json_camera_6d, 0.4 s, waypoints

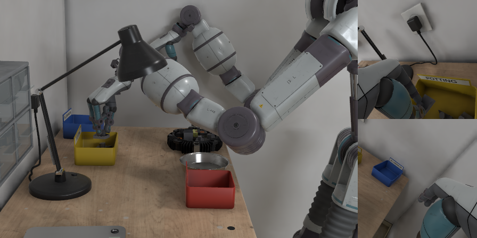R -75 -185 2020, -3 96 27, -100 -2 -2, 119, tips 21 -14 152, 30 130 154, 6 130 155. L -239 30 1612, -3 96 27, 68 -18 71, 1, tips 22 -43 153, 24 -71 156, 9 -56 79. Base. Camera 567, 3 -96 -27
{"right": {"position": [-0.075, -0.185, 2.020], "rotation": [0.010, 0.268, -0.963, -1.000, -0.024, -0.017], "gripper": 0.119, "thumb": [0.021, -0.014, 0.152], "index": [0.030, 0.130, 0.154], "middle": [0.006, 0.130, 0.155]}, "left": {"position": [-0.239, 0.030, 1.612], "rotation": [-0.736, -0.200, 0.647, 0.676, -0.178, 0.715], "gripper": 0.001, "thumb": [0.022, -0.043, 0.153], "index": [0.024, -0.071, 0.156], "middle": [0.009, -0.056, 0.079]}, "base": [0.000, 0.000, 0.000]}

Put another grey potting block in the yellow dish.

{"right": {"position": [-0.075, -0.185, 2.020], "rotation": [0.002, 0.267, -0.964, -1.000, -0.026, -0.009], "gripper": 0.119, "thumb": [0.021, -0.014, 0.152], "index": [0.030, 0.130, 0.154], "middle": [0.006, 0.130, 0.155]}, "left": {"position": [-0.240, 0.066, 1.622], "rotation": [-0.733, -0.206, 0.648, 0.679, -0.182, 0.711], "gripper": 0.000, "thumb": [0.026, -0.056, 0.149], "index": [0.026, -0.059, 0.152], "middle": [0.009, -0.055, 0.079]}, "base": [0.000, 0.000, -0.001]}
